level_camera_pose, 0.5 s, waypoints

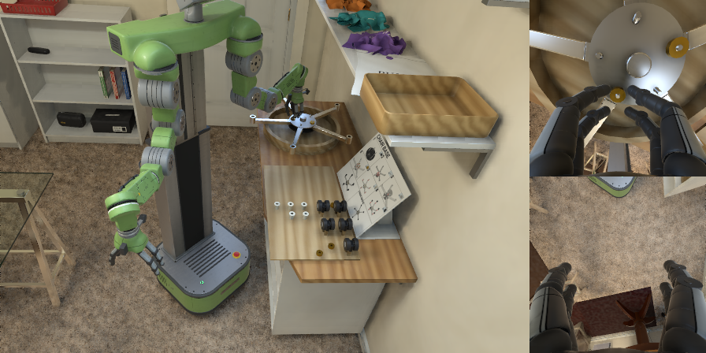R -335 1002 715, 0 100 0, 98 0 -19, 126, tips 18 -74 147, 18 74 147, -18 74 147, -18 -74 147. L 235 1084 1795, 0 100 0, 54 0 -84, 22, tips 18 20 147, 18 -18 147, -18 -19 147, -18 18 147. Base. Camera 1978, 5 65 76, 100 -7 0
R416751429500600500598500481126t500500500i500500500m500500500r500500500 L559771699500600500554500416022t500500500i500500500m500500500r500500500 B500500500

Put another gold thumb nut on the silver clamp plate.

L559765699500600500554500416022t500500499i500499500m500498500r500501500
